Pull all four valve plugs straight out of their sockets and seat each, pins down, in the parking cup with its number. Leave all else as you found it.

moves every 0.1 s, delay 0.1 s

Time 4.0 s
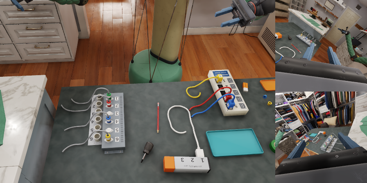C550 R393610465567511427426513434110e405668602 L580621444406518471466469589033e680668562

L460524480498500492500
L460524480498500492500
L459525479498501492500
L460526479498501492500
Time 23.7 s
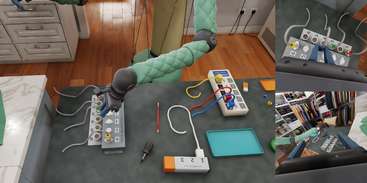C550 R393610465567511427426513434110e405668603 L458693381451586490480500598019e582659468

L492515504
L500512502
R501497502 L501506502
L501502501
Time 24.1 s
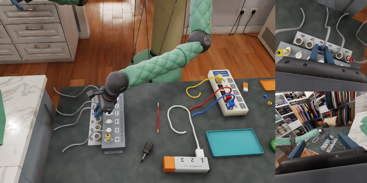C550 R393610465567511427426513434110e405668603 L454699383451586490480500598019e580660469

hold
hold
R500499502 L500498501
hold
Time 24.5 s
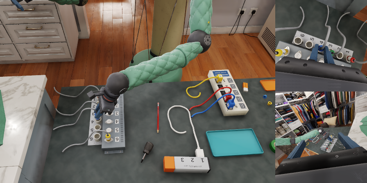C550 R393610465567511427426513434110e405668603 L454700383451586490479500598019e580660469

hold
hold
L502498501
R500498501
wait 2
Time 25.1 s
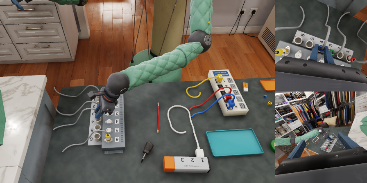C550 R393610465567511427426513434110e405668603 L455700383451586490479500598019e580660469

hold
L500501501
L500505501
L500509501
L500510501
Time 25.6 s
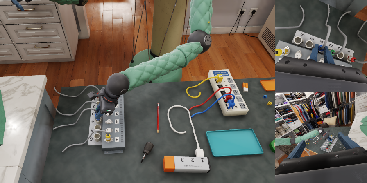C550 R393610465567511427426513434110e405668603 L455702383451586490479500598019e580660469

L500508502
L500505502
L500501501
hold
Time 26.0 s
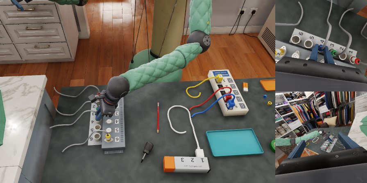C550 R393610465567511427426513434110e405668603 L455706383451586490480500598019e580661470

hold
hold
L500499501500500500510
hold
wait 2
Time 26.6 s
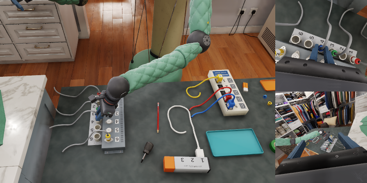C550 R393610465567511427426513434110e405668603 L455706383451586490480500598028e579661470

hold
hold
L505493502
L512486503
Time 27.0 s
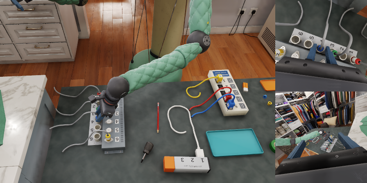C550 R393610465567511427426513434110e405668603 L455706383451586490480500598029e580661470

L522478500499500500513
L531471494e518495495
L535470483500500501500e515492493
L533475471500500502500
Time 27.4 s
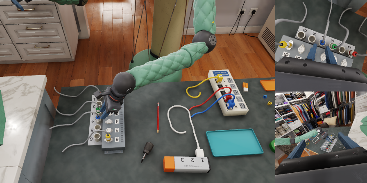C550 R393610465567511427426513434110e405668603 L465697381450586489479501598040e590659468

L529482461500500502500
L524488457500500502500
L513497459500500502500
L498509466
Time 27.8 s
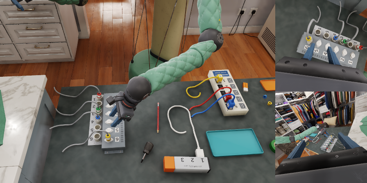C550 R393610465567511427426513434110e405668603 L476691364448585489479500598042e590652463

L486517478
L484516489499500500500
R500498503 L487512497
L492506501
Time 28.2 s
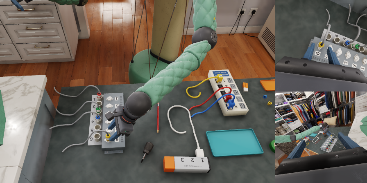C550 R393610465568511427426514434110e405668603 L471698355447584490480499598042e580650461

R500498502 L495502501
L498500501
hold
hold
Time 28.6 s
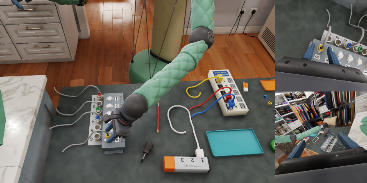C550 R393610465567511427426513434110e405668603 L470699355447584489480500598042e578650461

L500498502
hold
hold
R500498502 L500498502
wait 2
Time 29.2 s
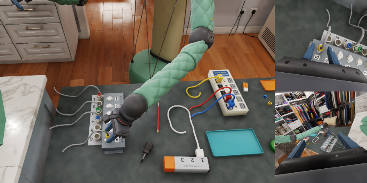C550 R393610465567511427426513434110e405668603 L469700356447584489480500598042e579650461

hold
L500497501500500500460
L500497501500500500460
L500498502500500500460
L500498502500500500472
Le486499501
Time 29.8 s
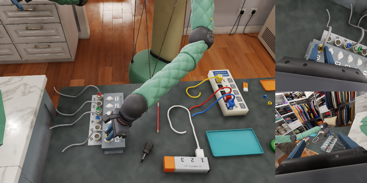C550 R393610465567511427426513434110e405668603 L469699356447584489480500598019e578650461

hold
L501497502
L501494502
L501491502
